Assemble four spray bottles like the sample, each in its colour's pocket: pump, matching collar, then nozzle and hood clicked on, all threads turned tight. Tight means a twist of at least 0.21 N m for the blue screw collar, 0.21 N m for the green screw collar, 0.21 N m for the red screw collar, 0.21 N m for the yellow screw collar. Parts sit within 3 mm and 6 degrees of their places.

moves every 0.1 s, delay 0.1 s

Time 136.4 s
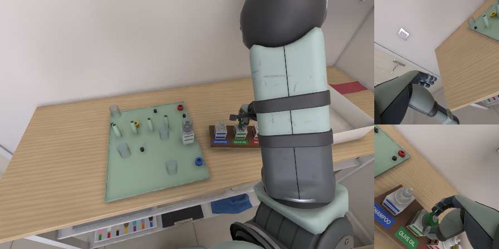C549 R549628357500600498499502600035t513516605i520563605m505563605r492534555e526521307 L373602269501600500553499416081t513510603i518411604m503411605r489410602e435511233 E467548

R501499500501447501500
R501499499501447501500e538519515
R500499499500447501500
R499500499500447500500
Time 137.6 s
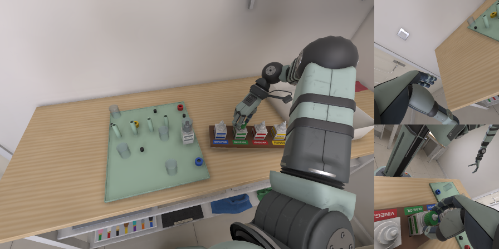C549 R548627357499600498419498442035t513516605i520563605m505563605r492534555e560545322 L373602269501600500554499416081t513510603i518411604m503411605r489410602e435511232 E467548

R500499498500500500500
hold
hold
R499499499
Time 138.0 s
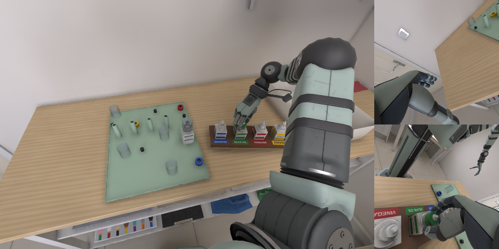C549 R549628357500600498420499440035t513516605i520563605m505563605r492534555e560545323 L373602269501600500554499416081t513510603i518411604m503411605r489410602e435511233 E467548

hold
hold
R498499499
hold
hold
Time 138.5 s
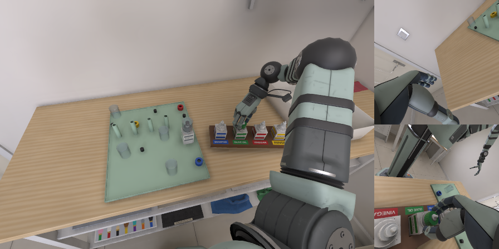C549 R548628358500600498420499440035t513516605i520563605m505563605r492534555e560545323 L373602269501600500553499416081t513510603i518411604m503411605r489410602e435511233 E467548

hold
R500498497t500503500i500498500m500497500
R501498496t500505500i500495500m500495500
R500499497501500500500m500495500
Rt500505500i500495500m500495500
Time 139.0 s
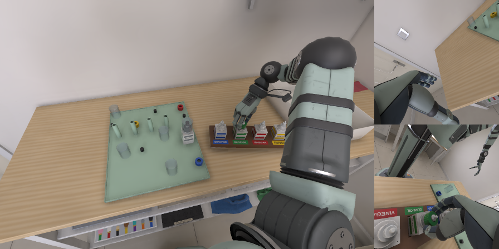C549 R548627357500600498420499440031t513518605i520561605m505561605r492534555e560545323 L373602269501600500554499416081t513510603i518411604m503411605r489410602e435511233 E467548

Rt500504500i500495500m500495500
R500499498500503500500t500503499i500498499m500498499
R500499499500517500500t500511497i499496499m500496498r500500499e504490493
R500499499500532500500t501519495i499493498m500493497r500500497
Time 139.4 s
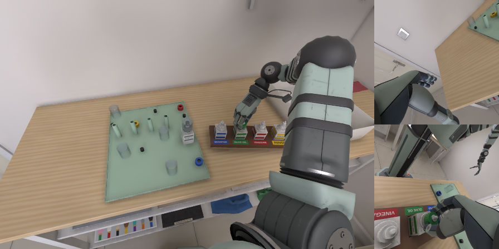C549 R548627357500600499419499441024t513520605i520557605m505557606r492534555e560544322 L373602269501600500554499416081t513510603i518411604m503411605r489410602e435511233 E467548

R500499498500544500500t502519494i499491498m500492497
R500499499500550500500t503519494i499490497m500490496
R500498499500552500500i498490497r500500498
R500499499500553499500r500500498
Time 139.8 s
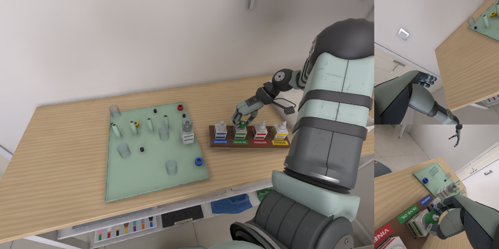C549 R548628357499600498400499497021t512523604i521557605m505557605r492534552e560535316 L373602269501600500554499416081t513510603i518411604m503411605r489410602e435511233 E467548

R500499500500553499500r500500498
R500499500500553500500
R500499499501552500500t504519494r500501498
R499499499500552499500
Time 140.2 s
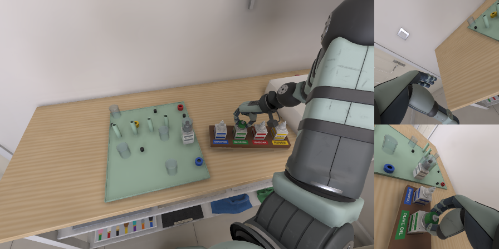C549 R548628358499600498428501569022t512523604i520556605m506557605r492534550e554524308 L373602269501600500554499416081t513510603i518411604m503411605r489410602e435511233 E467548

R499499499500550499500
R499499499501548499500m499490497r500501498
R499499498501547500500e440500494
R500500498500547500500e444504493
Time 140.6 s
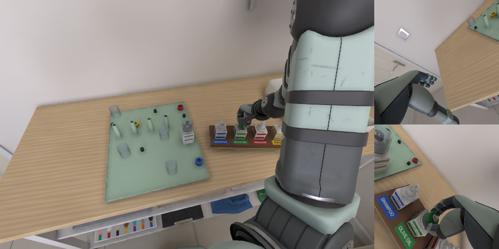C549 R548628357500600498494502600022t513522604i520556605m505556605r492535548e535518305 L373602269501600500554499416081t513510603i518411604m503411605r489410602e435511233 E467548

R500500499500548500500e451508494
R500499499501549500500
R500499499501551500500
R500500498500553500500
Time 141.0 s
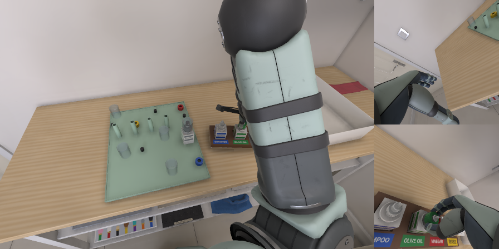C549 R549628357500600499559501580021t513522604i520557605m505556605r492535547e514521302 L373602269501600500554499416081t513510603i518411604m503411605r489410602e435511233 E467548

R500500499500553500500
R501500499500553500500
R501500499500553500500
R501500499500553501500
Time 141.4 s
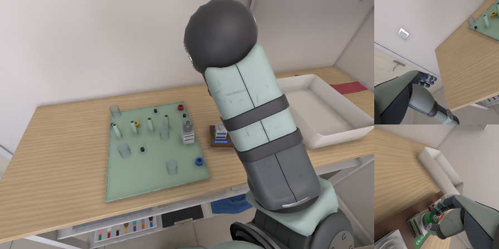C549 R549628357500600499599500515021t513522604i520557605m505556605r492535547e507528305 L373602269501600500553499416081t513510603i518411604m503411605r489410602e436511233 E467548

R500500499500553501500
R500500499500553500500
R500500499500551500500
R500500499500546501500
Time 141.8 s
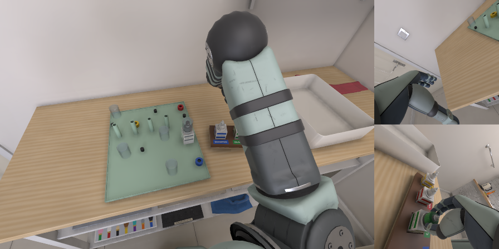C549 R549628357500600500580500441021t513522604i520557605m505556605r492535547e517534316 L373602269501600500553499416081t513510603i518411604m503411605r489410602e435511233 E467548

R500500498499534501500
R500500498499517500500
hold
hold
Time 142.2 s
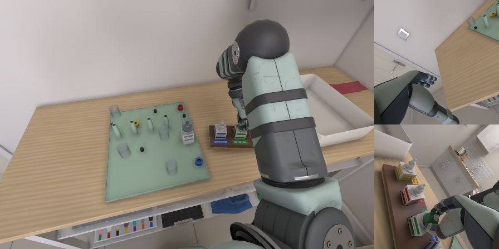C549 R549628357500600499542499409021t513522604i520556605m505556605r492535547e527538322 L373602269501600500553499416081t513510603i518411604m503411605r489410602e435511232 E467548

hold
hold
R501500499t501511497i499494498m500495498
Rt500501500i500499500m500499500
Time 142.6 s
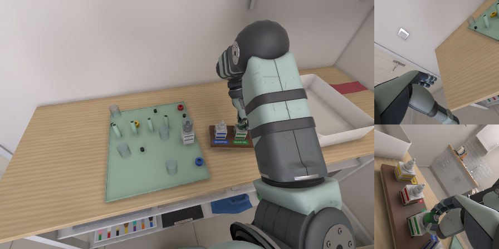C549 R549628357500600499542499409021t513522604i520556605m505556605r492535547e528538322 L373602269501600500554499416081t513510603i518411604m503411605r489410602e435511233 E467548

Rt500499500i500501500m500501500
R500499499501498500500
R500499498501484500500t500500499i500501500m500501500
R500499498500467500500t500499500i500501500m500501500
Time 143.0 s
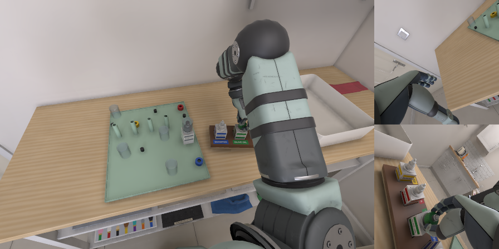C549 R549628357500600500545500411025t513520604i520558605m505557605r492535547e528538322 L373602269501600500553499416081t513510603i518411604m503411605r489410602e435511233 E467548

R500499498500455500500t500496500i500505500m500505500
R500499498500450500500t500495500i500506500m500506500r500499504
R500498498500448500500i500504500e466487474
R501498498501447500500t499498500i500501500r500499505
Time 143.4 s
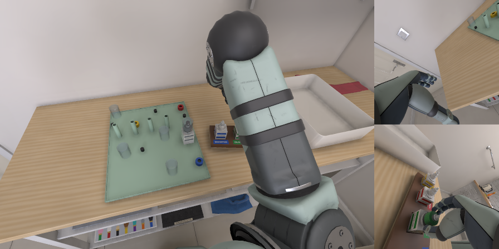C549 R549629357500600499591500459034t513516604i520563605m505562605r492535549e515533314 L373602269501600500554499416081t513510603i518411604m503411605r489410602e436511233 E467548

R501499499501447500500m501500500r500499505
R501499500500448500500
R501499501500448500500
R500500501500447500500r500500501
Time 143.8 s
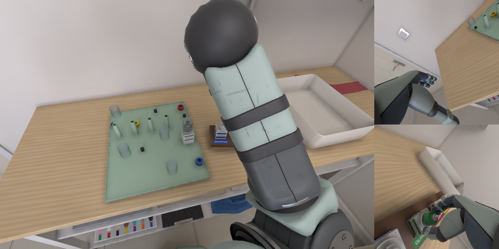C549 R549628357500600498593501536036t513515604i520563605m505563605r492533554e507527304 L373602269501600500554499416081t513510603i518411604m503411605r489410602e436511233 E467548

R500500500500448500500
R501499500500450500500e536486503
R501499501500450501500e536492508
R501500501500449501500e531501514
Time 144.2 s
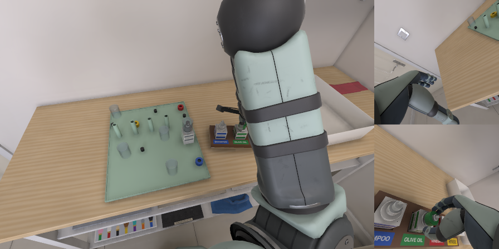C549 R549628357500600498543502590036t512515604i520563605m506563605r492533555e516521302 L373602269501600500553499416081t513510603i518411604m503411605r489410602e435511233 E467548

R501499501501449500500e537505518
R501498501501449500500
R501498500500449501500
R501499500500447501500e547513513
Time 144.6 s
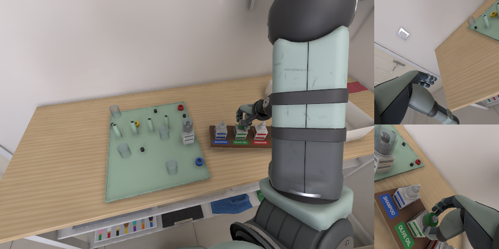C549 R549628357500600498471502596036t512515604i520563605m506563605r492534555e534521308 L373602269501600500553499415081t513510603i518411604m503411605r489410602e435511233 E467548

R500499499501447500500
R499500499501447500500
R499499499500447501500
R500500498500447500500
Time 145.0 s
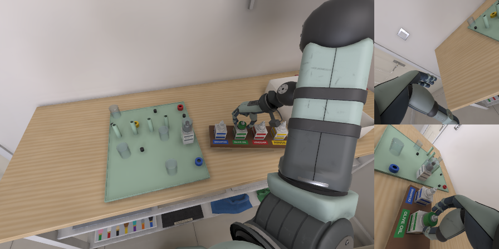C549 R548628358500600499412500547036t512515604i520563605m506563605r492534555e550528313 L373602269501600500553499416081t513510603i518411604m503411605r489410602e435511233 E467548

R500500497500447500500
R500500497500447500500e516528514
R500499498500451500500e517524510
R500498498500457500500
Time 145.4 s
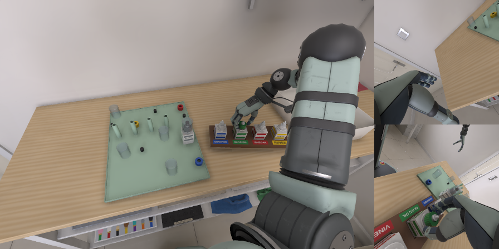C549 R548628357500600499405499470036t512515604i520563605m506563605r492534555e557539320 L373602269501600500553499416081t513510603i518411604m503411605r489410602e435511233 E467548

R500498498500472500500
R500500498500489500500
R499499498500498500500
hold
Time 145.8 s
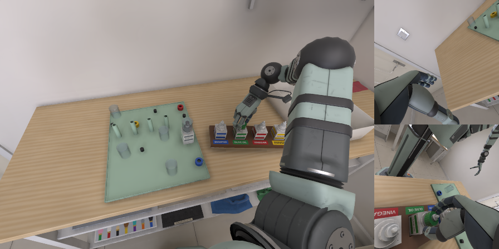C549 R548628357499600499420499440036t512515604i520563605m506563605r492534555e560545323 L373602269501600500553499416081t513510603i518411604m503411605r489410602e435511232 E467548

hold
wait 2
R500500499
hold
R500499498
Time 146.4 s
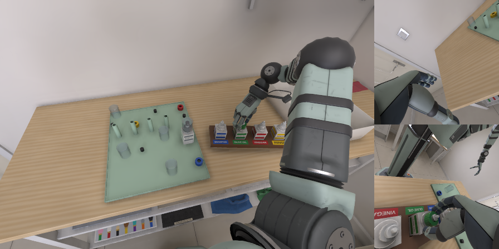C549 R548628357499600499420499440036t512515604i520563605m506563605r492534555e560545323 L373602269501600500554499416081t513510603i518411604m503411605r489410602e435511233 E467548

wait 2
Rt500503500i500498500m500497500
Rt500506500i500495500m500495500
Rt500505500m500495500
Rt500504500i500495500m500495500
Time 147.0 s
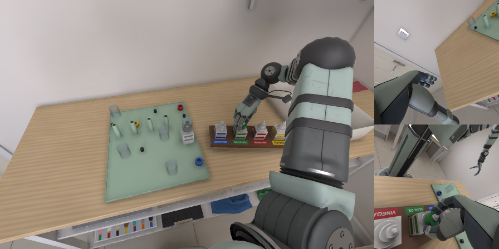C549 R548628357499600499420499440029t513518604i520560605m506559605r492534555e560545323 L373602269501600500554499416081t513510603i518411604m503411605r489410602e435511233 E467548

Rt500504500i500495500m500495500
R500499498500503500500t500499500i500495500m500499500
R500499498500517500500t501506499i500498500m500497499
R500499498500532500500t501515496i499496498m499494497r500500498
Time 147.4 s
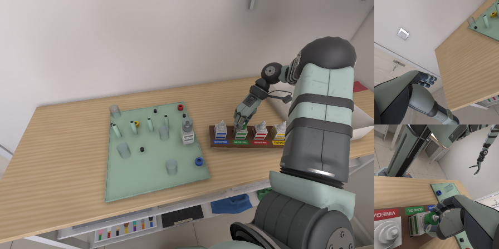C549 R548628357499600498417499444025t512519605i520556606m506557606r492534555e560545323 L373602269501600500554499416081t513510603i518411604m503411605r489410602e435511233 E467548

R500499499500543500500t502521493i499493497m499491496e499475484
R500499499500550500500t503519494r500500497
R500498499500553499500t503519494i499490497m500489496
R500498499500553499500t503518495r500500498
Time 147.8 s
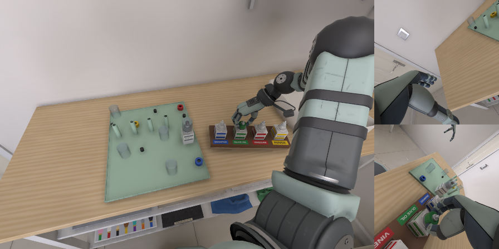C549 R548628357499600498400499507021t512523604i520557605m505556605r492534553e559535317 L373602269501600500554499416081t513510603i518411604m503411605r489410602e435511233 E467548

R499499499500552499500t502512497i498493499m500492498r500500498
R500499499500552500500r500500498
R500499499501552500500t502513497r500500498
R500500499501552499500r500501498
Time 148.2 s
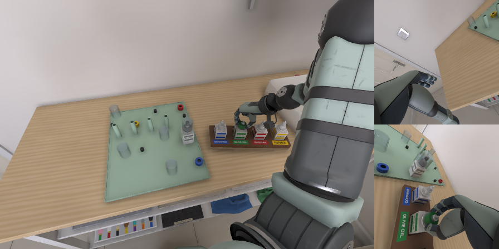C549 R549628357499600498435501576022t512522604i520556605m505556605r492534550e554524309 L373602269501600500554499416081t513510603i518411604m503411605r489410602e435511233 E467548

R500500499500552499500t502515496i499493498r500501498
R500500499500551499500
R499500499500549500500t502516496m500492497r500501499e439500494
R499500498500547500500t502518495i499492498m500491497r500501499e452502492
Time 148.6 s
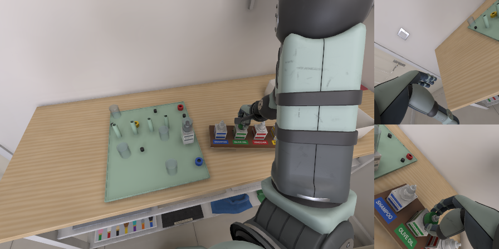C549 R549629357500600498504502600022t512522604i520556605m505556605r492535548e534519305 L373602269501600500554499416081t513510603i518411604m503411605r489410602e435511233 E467548

R501500498500547500500t502519494i499491497m500490496e459506493
R501500498501549500500r500501499
R500500499501551500500i498490497
R500500499500553500500t503519494
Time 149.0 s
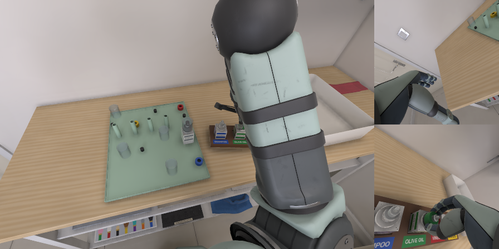C549 R549629357500600499568501573021t512522604i520556605m505556605r492536547e515521302 L373602269501600500554499416081t513510603i518411604m503411605r489410602e435511233 E467548

R500500499500554500500
R500500499500553500500
R501500499500553500500
R501500499500553500500
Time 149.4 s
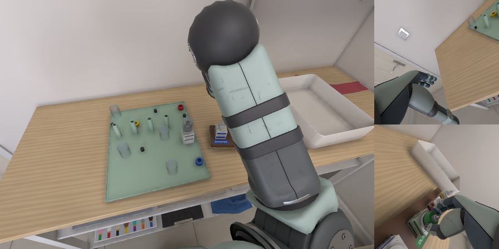C549 R549629357500600499600500504022t513522604i520556605m505556605r492536547e508528306 L373602269501600500553499416081t513510603i518411604m503411605r489410602e436511233 E467548

R501500499500553501500
R501500499500553501500
R500500499500550500500
R500500499500545500500
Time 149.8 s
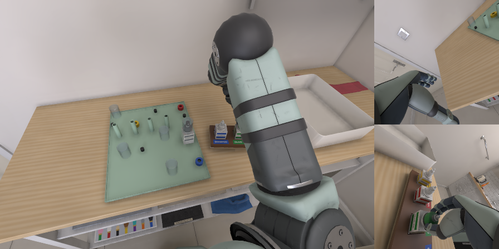C549 R549629357500600500573500432022t512522604i520556605m505556605r492536547e518534316 L373602269501600500553499416081t513510603i518411604m503411605r489410602e436511233 E467548

R500500498500532500500
R500500498500515500500
hold
Rt508519494i499492498
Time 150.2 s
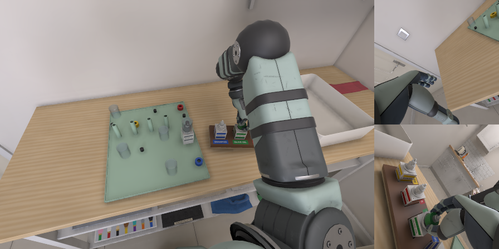C549 R549629357501600500542500409021t509522604i520555605m506556605r492536547e528538322 L373602269501600500554499416081t513510603i518411604m503411605r489410602e435511232 E467548

R499500498500500501500
hold
hold
Rt504510498i499496499m500494498
